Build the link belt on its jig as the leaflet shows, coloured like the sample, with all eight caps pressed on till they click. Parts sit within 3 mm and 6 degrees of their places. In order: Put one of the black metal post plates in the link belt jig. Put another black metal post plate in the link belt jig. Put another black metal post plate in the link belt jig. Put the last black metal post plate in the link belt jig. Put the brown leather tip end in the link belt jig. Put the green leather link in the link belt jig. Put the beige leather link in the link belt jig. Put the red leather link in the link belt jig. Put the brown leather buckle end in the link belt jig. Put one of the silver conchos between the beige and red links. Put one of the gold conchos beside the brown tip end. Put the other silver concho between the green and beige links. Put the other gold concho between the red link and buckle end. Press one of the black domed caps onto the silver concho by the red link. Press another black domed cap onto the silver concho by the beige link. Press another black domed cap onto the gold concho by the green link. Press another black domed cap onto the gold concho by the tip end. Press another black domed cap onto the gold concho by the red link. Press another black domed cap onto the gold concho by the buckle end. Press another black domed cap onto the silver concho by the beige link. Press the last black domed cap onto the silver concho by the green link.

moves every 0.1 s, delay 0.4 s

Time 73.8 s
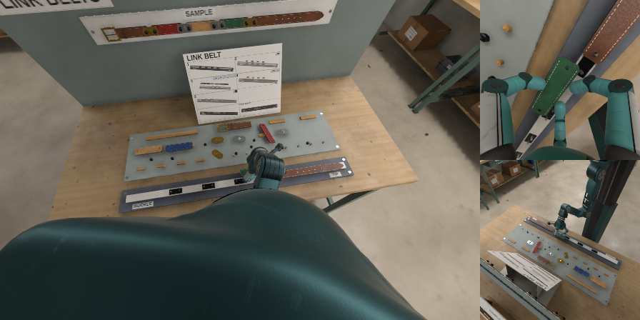C562 R520669325499600506518506402040t500466638i522513635m478513635e507645249 E519562

R501501494
R501502497
R500503499
R500504500
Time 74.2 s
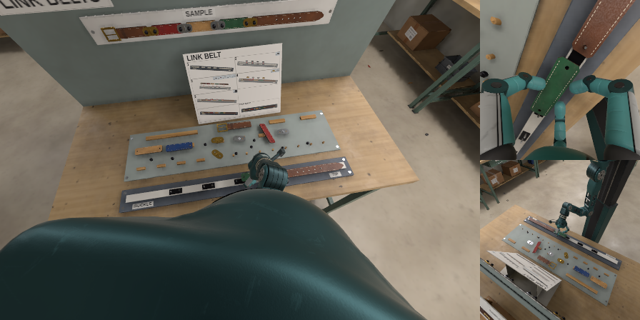C562 R521669320499600509517509402040t500466638i522513635m478513635e506645244 E519562

R500504500
R500504500
R500504500
R500503500
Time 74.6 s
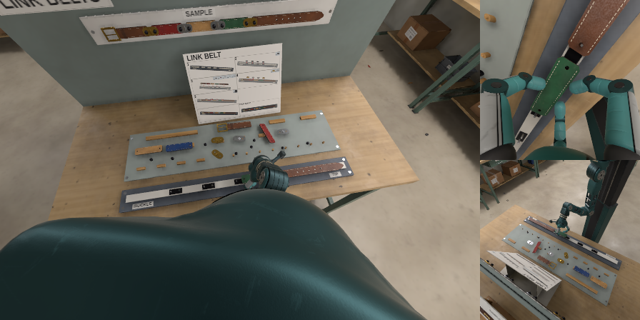C562 R521670319499600509517509402040t500466638i522513635m478513635e505645241 E519562

hold
hold
hold
R500502500t500502499i500499500m501500500
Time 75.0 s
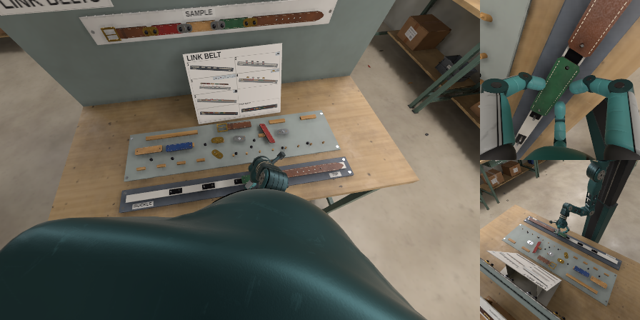C562 R521672319499600509517509402040t500466638i522513635m478513635e504645241 E519562

R500503500t500500499
Rt500499500i501501500m499501500
Rt500498503i502501500m498501500
Rt500497505i503502500m497502500
Rt500495508i509505508m491505508
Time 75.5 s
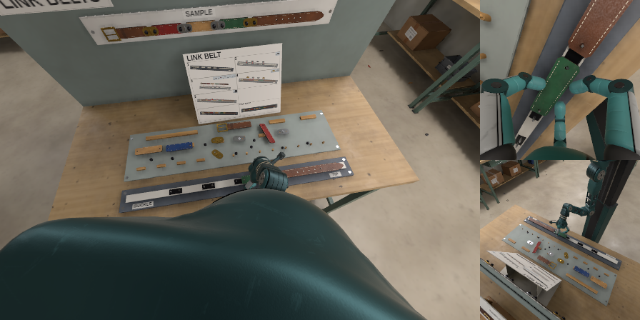C562 R521672319499600509517509402040t500466638i522513635m478513635e504645240 E519562

Rt500498504
Rt500499501i507504507m493504507
Rt500501499
Rt500498500
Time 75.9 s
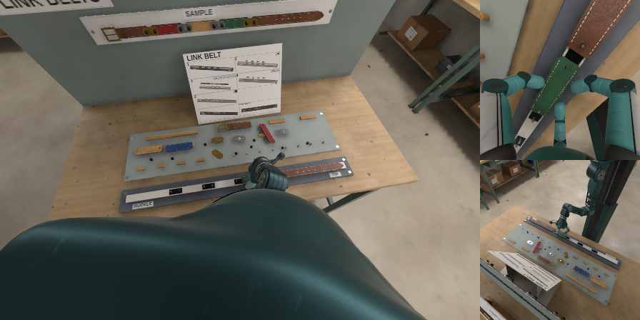C562 R521672319499600509517509402045t500463642i524514635m476514635e504645240 E519562

Rt500500499
Rt500501499
R500497500t500501499
R500493500
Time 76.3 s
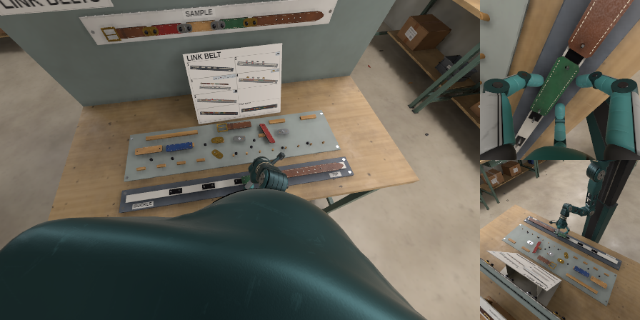C562 R521672319499600509517509402058t500462645i532518643m468519643e504645240 E519562

R500491500
R498490501t500501500
R491489503500498500500
R481488506500495500500
